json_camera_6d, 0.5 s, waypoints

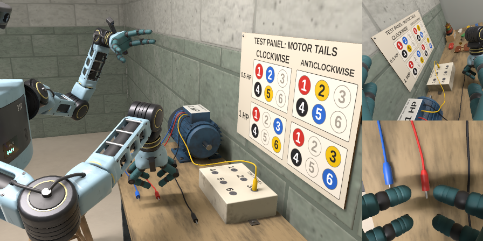R -72 174 901, 5 84 55, 98 -13 11, 20, tips 19 -18 109, 19 18 109, -19 18 109, -19 -18 109. L -153 -253 1117, 65 30 -70, -71 57 -41, 112, tips 19 66 131, 19 -66 131, -19 -66 131, -19 66 131. Base. Camera 1308, 0 -95 -30
{"right": {"position": [-0.072, 0.174, 0.901], "rotation": [-0.166, -0.534, 0.829, 0.985, -0.132, 0.112], "gripper": 0.020, "thumb": [0.019, -0.018, 0.109], "index": [0.019, 0.018, 0.109], "middle": [-0.019, 0.018, 0.109], "ring": [-0.019, -0.018, 0.109]}, "left": {"position": [-0.153, -0.253, 1.117], "rotation": [-0.281, -0.763, -0.583, -0.707, 0.575, -0.412], "gripper": 0.112, "thumb": [0.019, 0.066, 0.131], "index": [0.019, -0.066, 0.131], "middle": [-0.019, -0.066, 0.131], "ring": [-0.019, 0.066, 0.131]}, "base": [0.000, 0.000, 0.000]}

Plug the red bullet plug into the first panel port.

{"right": {"position": [-0.074, 0.209, 0.953], "rotation": [-0.244, -0.305, 0.921, 0.970, -0.077, 0.231], "gripper": 0.020, "thumb": [0.019, -0.018, 0.109], "index": [0.019, 0.018, 0.109], "middle": [-0.019, 0.019, 0.109], "ring": [-0.019, -0.018, 0.109]}, "left": {"position": [-0.153, -0.253, 1.117], "rotation": [-0.282, -0.762, -0.583, -0.707, 0.576, -0.411], "gripper": 0.112, "thumb": [0.019, 0.066, 0.131], "index": [0.019, -0.066, 0.131], "middle": [-0.019, -0.066, 0.131], "ring": [-0.019, 0.066, 0.131]}, "base": [0.000, 0.000, 0.000]}
